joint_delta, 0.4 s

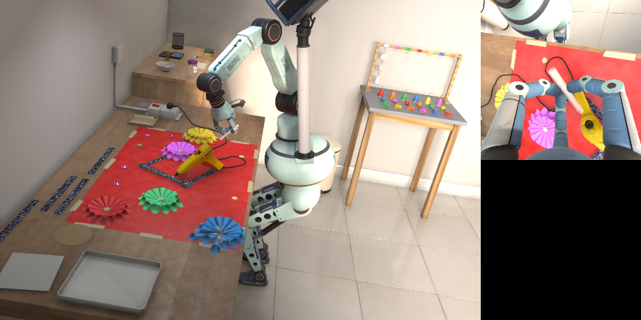R joints -49 18 102 -3 83 -18, 206 270 930, -40 -33 -86, 26 86 -45, 6, tips 0 -8 132, 16 9 133, -6 3 133. Torso joints 158. Base. Camera 75 2082 1722, 4 -89 -45, -99 -10 13

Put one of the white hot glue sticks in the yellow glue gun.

R505534468498498496494t500503498i494497497m506497496 B500500500
